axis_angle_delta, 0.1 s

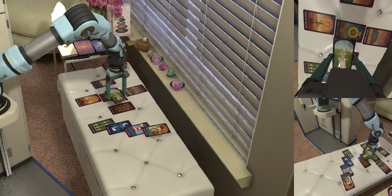R 742 -166 66, 0 1 -100, 97 -24 0, 69. Camera -336 -1410 1209, 59 57 -58, 71 -70 3

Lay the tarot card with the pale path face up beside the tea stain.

position: -3.1 -4.5 0.0; rotation: 0.00 0.02 -1.00 1.5; gripper: 6.8
